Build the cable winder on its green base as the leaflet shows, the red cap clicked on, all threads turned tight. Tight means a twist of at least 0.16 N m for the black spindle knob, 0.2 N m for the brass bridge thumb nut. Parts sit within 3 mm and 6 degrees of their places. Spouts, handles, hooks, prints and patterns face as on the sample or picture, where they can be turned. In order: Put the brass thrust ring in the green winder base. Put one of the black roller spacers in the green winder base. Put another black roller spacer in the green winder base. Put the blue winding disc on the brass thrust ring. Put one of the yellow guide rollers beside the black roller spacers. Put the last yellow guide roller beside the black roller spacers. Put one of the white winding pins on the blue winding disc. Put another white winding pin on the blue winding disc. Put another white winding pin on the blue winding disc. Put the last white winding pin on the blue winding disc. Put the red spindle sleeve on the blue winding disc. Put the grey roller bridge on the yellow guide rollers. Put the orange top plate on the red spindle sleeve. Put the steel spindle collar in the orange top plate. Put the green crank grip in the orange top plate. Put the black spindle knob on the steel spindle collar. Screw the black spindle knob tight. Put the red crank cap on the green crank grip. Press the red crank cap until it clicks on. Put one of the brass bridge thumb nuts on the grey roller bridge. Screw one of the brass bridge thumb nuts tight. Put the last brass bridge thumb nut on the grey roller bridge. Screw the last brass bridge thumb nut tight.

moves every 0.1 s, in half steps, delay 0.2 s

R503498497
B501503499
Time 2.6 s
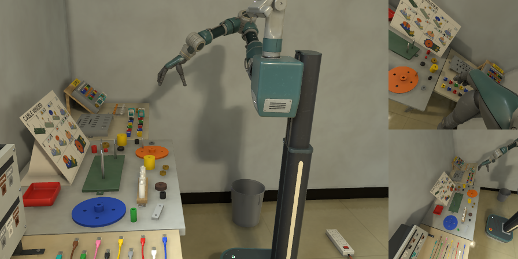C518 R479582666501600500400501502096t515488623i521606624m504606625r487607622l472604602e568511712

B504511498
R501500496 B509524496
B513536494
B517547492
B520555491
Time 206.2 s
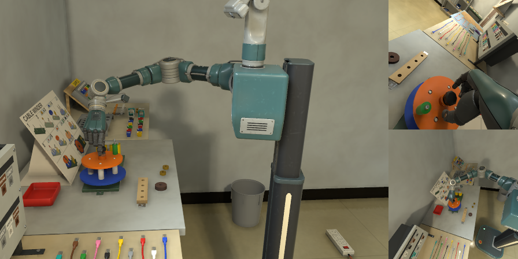C518 R419621553500600500510500401035t515512624i515581626m506543574r490540566l478539559e480558622

R500500512
R500500510
R498500510
R479498515
R462498524e486500476
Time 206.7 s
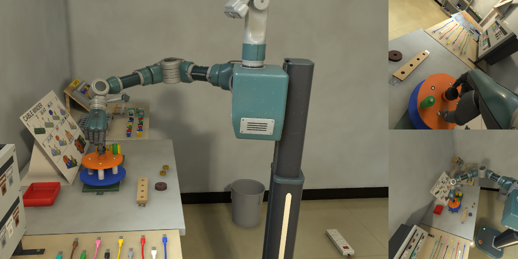C518 R419621556500600500510500401036t515512624i515582626m506543574r490540566l479539559e480559623

R470498536i499495500e494502489
R499498544i499492500e510498516
R539498536i500494500
R562496516i502493500
R566500482
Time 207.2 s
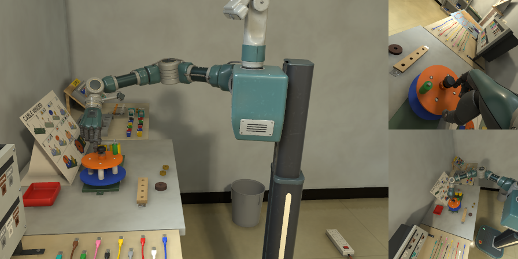C518 R414621564500600500509500400036t516512624i513583625m506543574r490540566l479539559e481558624

R543500456i502503500
R498500449i501504500
R464502458i500506500
R444502483i499506500e467504450
R435500512i498503500
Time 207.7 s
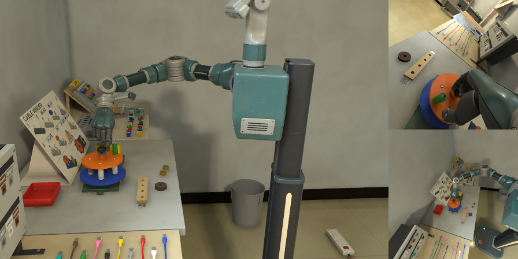C518 R423621559501600500511500401032t515512624i518576625m506543574r490540566l479539559e482558625

R464500537i498498500
R501500547i498495501
R541496537
R564498516i501494500
R567500484i502497500
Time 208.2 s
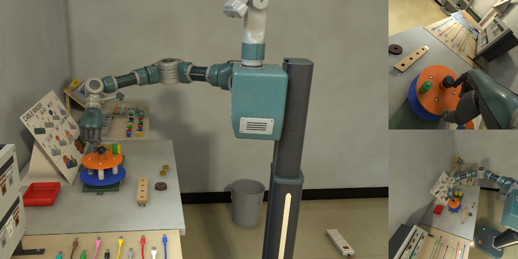C518 R413621563500600500510500400037t516512624i512586625m506543574r490540566l479539559e481559624

R545500456i502504500e505492507
R500500447i501505500
R464500456i500506500
R442500483
R437500513i498502500
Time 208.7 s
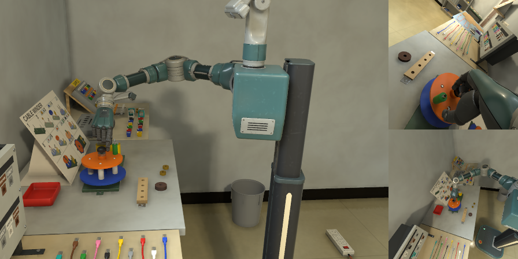C518 R423621559501600500510500401033t515512624i517579625m506543574r490540566l479539559e482558625

R466500537i498497500
R503498545i499496500
R541496533i500497500
R563498514i501495500e535486550
R568500482i502498500
